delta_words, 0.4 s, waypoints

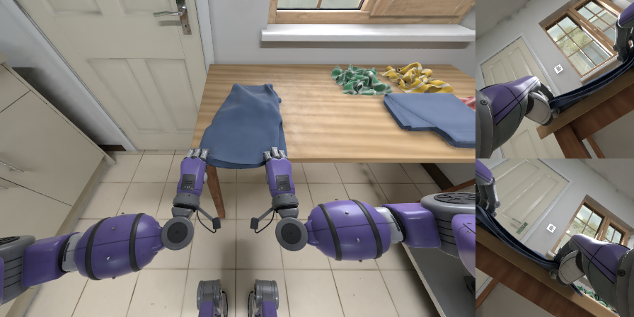R 93 408 289, -5 52 85, -5 -86 51, 0, tips 16 44 122, 20 60 125, 3 59 125, -13 55 122. L -101 409 290, 7 52 85, -4 85 -52, 0, tips 18 -50 119, 21 -67 123, 3 -58 126, -13 -61 122. Base. Head 0 54. Camera 1215, 0 81 58, 100 0 0

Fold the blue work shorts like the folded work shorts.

R up 4 tipaway 0 close 1t502519491i499482493m501492497r501498499 L up 3 tipaway 0t500484492i500508498m502514494r500503500 B500500500
